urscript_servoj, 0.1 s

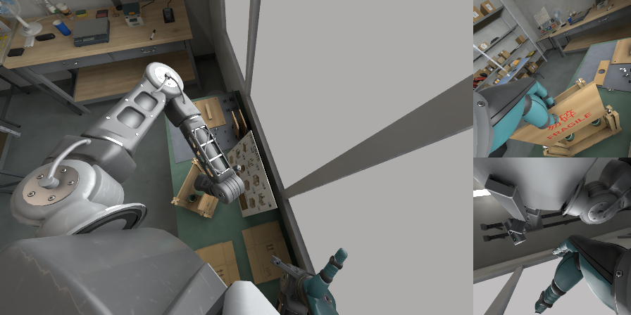R joints -37 16 -17 137 4 75 -5, 255 -161 706, 67 20 72, -68 -23 70, 96, tips 15 -12 123, 21 106 124, 4 106 125, -13 107 122. L joints 75 40 -122 132 75 -101 -144, 211 222 334, -1 2 -100, 43 -90 -2, 1, tips 15 -38 124, 24 -54 125, 6 -54 125, -10 -43 56. Torso joints 675. Base. Head 45 69. Camera 200 39 1013, 26 26 -93, 71 -71 0
servoj([-0.6411, 0.2724, -0.2919, 2.3906, 0.0635, 1.3159, -0.0896]) # right
rq_move(0) # right
set_thumb([0.015, -0.012, 0.123]) # right
set_index([0.021, 0.106, 0.124]) # right
set_middle([0.004, 0.106, 0.125]) # right
set_ring([-0.013, 0.107, 0.122]) # right
servoj([1.3169, 0.6986, -2.1271, 2.3123, 1.3083, -1.7548, -2.5101]) # left
rq_move(253) # left
set_thumb([0.015, -0.038, 0.124]) # left
set_index([0.024, -0.054, 0.125]) # left
set_middle([0.006, -0.054, 0.125]) # left
set_ring([-0.010, -0.043, 0.056]) # left
set_torso([0.675])
set_base([0.000, 0.000, 0.0000])
set_head([0.7837, 1.2001])

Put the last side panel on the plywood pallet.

servoj([1.3080, 0.6938, -2.1328, 2.3009, 1.2971, -1.7477, -2.5122]) # left
rq_move(255) # left
set_thumb([0.016, -0.056, 0.118]) # left
set_index([0.022, -0.046, 0.122]) # left
set_middle([0.006, -0.046, 0.121]) # left
set_head([0.7820, 1.1996])
